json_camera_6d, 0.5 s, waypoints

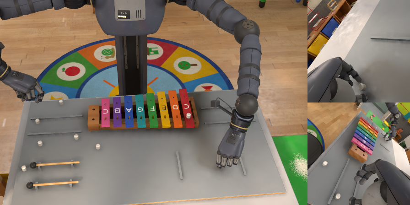R -446 -16 1373, -1 71 71, 100 0 1, 35, tips 15 22 124, 24 72 125, 6 72 125, -10 41 66, -22 39 60. L 240 205 1326, -1 71 71, 49 -61 62, 15, tips 15 -26 125, 15 -67 125, 6 -44 74, -10 -40 66, -22 -39 60. Camera 1104, 1 -71 -71
{"right": {"position": [-0.446, -0.016, 1.373], "rotation": [-0.010, -0.705, 0.709, 1.000, 0.000, 0.014], "gripper": 0.035, "thumb": [0.015, 0.022, 0.124], "index": [0.024, 0.072, 0.125], "middle": [0.006, 0.072, 0.125], "ring": [-0.010, 0.041, 0.066], "little": [-0.022, 0.039, 0.060]}, "left": {"position": [0.240, 0.205, 1.326], "rotation": [-0.873, -0.350, 0.338, 0.487, -0.614, 0.621], "gripper": 0.015, "thumb": [0.015, -0.026, 0.125], "index": [0.015, -0.067, 0.125], "middle": [0.006, -0.044, 0.074], "ring": [-0.010, -0.040, 0.066], "little": [-0.022, -0.039, 0.060]}}

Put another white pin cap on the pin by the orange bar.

{"right": {"position": [-0.446, -0.016, 1.373], "rotation": [-0.009, -0.706, 0.709, 1.000, 0.000, 0.014], "gripper": 0.036, "thumb": [0.015, 0.021, 0.124], "index": [0.024, 0.071, 0.125], "middle": [0.006, 0.071, 0.126], "ring": [-0.010, 0.041, 0.066], "little": [-0.021, 0.039, 0.060]}, "left": {"position": [0.240, 0.206, 1.326], "rotation": [-0.873, -0.351, 0.338, 0.487, -0.614, 0.621], "gripper": 0.001, "thumb": [0.015, -0.035, 0.124], "index": [0.015, -0.058, 0.125], "middle": [0.006, -0.044, 0.074], "ring": [-0.010, -0.040, 0.066], "little": [-0.021, -0.039, 0.060]}}
